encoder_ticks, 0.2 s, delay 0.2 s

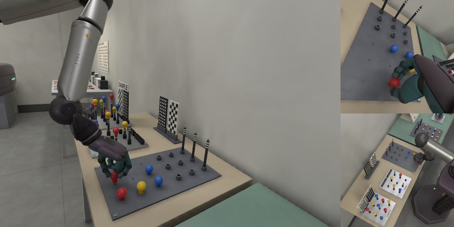R joints -13 72 -23 125 -10 -52 33, 417 -64 868, 0 0 -100, 98 -19 0, 20, tips 15 30 124, 24 64 125, 7 65 125, -10 41 58, -21 40 53. Torso joints 864. Base. Camera 369 -553 1208, 40 87 -27, 91 -40 8
1899,2865,1785,3475,1929,1458,2420,20,15,30,124,24,64,125,7,65,125,-10,41,58,-21,40,53,864,0,0,2048

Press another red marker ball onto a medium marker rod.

1786,2731,1799,3566,1966,1513,2387,5,18,54,115,22,51,120,6,53,120,-11,42,56,-21,41,52,864,0,0,2048
